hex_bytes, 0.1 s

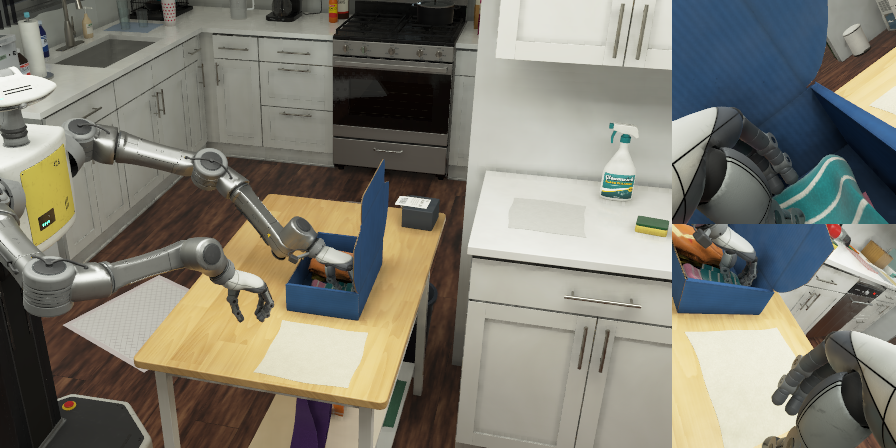R -217 1073 1627, 0 100 0, 92 0 39, 29, tips 15 28 134, 25 74 135, 6 73 135, -11 74 131. L 35 1209 1951, 27 96 -8, -92 28 26, 22, tips 15 -32 134, 25 -70 135, 7 -70 135, -11 -70 131. Base. Camera 1245, 0 45 89, 100 0 0

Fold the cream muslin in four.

800800800800800800B88800800800800800800800800800800800800800800800800800800C98800800800800800800800800800800800800800800800
